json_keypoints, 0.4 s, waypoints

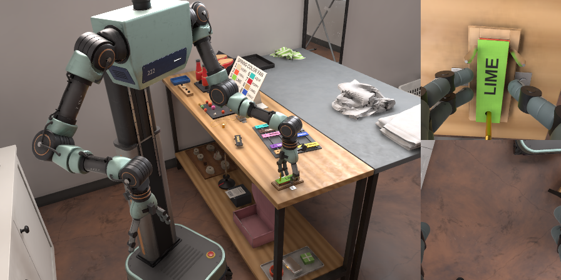R 347 -385 146, 0 0 -100, 0 100 0, 126, tips 0 -75 146, 12 74 147, -12 74 147. L 509 236 34, 0 1 -100, 88 -48 -1, 36, tips 0 27 146, 12 -26 147, -12 -26 147. Base. Camera 1056 -906 976, -55 66 -51, 79 60 -7
{"right": {"points": [347.1, -385.2, 265.7, 346.8, -458.1, 145.6, 346.8, -312.0, 145.7], "thumb": [0.0, -74.9, 145.6], "index": [11.5, 73.7, 146.7], "middle": [-11.5, 73.7, 146.7]}, "left": {"points": [509.9, 235.3, 153.9, 534.0, 222.5, 33.8, 484.9, 249.5, 34.1], "thumb": [0.0, 27.0, 145.6], "index": [11.5, -26.2, 146.7], "middle": [-11.5, -26.2, 146.7]}, "base": [0.0, 0.0, 0.000]}

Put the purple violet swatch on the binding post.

{"right": {"points": [347.1, -385.0, 265.8, 346.7, -458.0, 145.8, 346.7, -311.9, 145.8], "index": [11.5, 73.6, 146.8], "middle": [-11.5, 73.6, 146.8]}, "left": {"points": [476.3, 261.1, 207.7, 515.6, 248.7, 91.8, 468.9, 275.6, 85.8], "thumb": [0.0, 25.9, 145.6], "index": [11.5, -25.5, 146.6], "middle": [-11.5, -25.8, 146.6]}}
